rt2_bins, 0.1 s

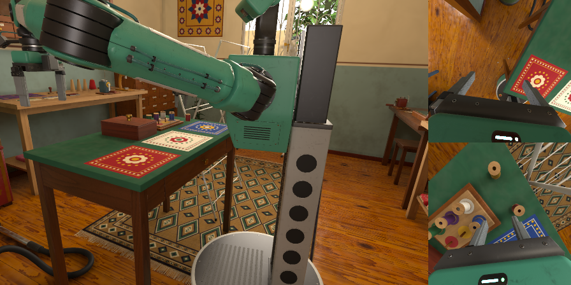R 563 -600 892, 11 -11 -99, -62 -78 1, 55. L 619 352 1040, 0 0 -100, 0 -100 0, 110. Base. Camera 26 936 1148, 19 -94 -29, -98 -21 4

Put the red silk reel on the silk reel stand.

0 124 121 127 125 127 117 121 128 128 128 128 128 128 0 128 128 128
